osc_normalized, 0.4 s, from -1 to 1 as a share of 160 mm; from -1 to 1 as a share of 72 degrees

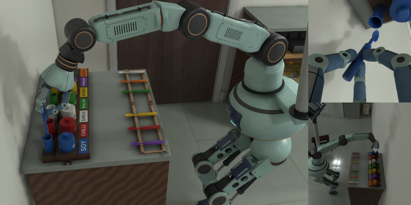R 760 206 182, 49 13 -86, -44 89 -12, 11, tips 0 -13 145, 12 7 144, -11 6 146. Base. Camera 613 1049 776, -18 -80 -57, -98 19 4

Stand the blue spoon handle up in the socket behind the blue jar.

[0.036, 0.022, -0.050, -0.099, -0.012, 0.166, 0.99, 0.000, 0.000, 0.000, 0.011, 0.003, 0.005, 0.000, 0.000, 0.000, 0.000, 0.000, 0.000]
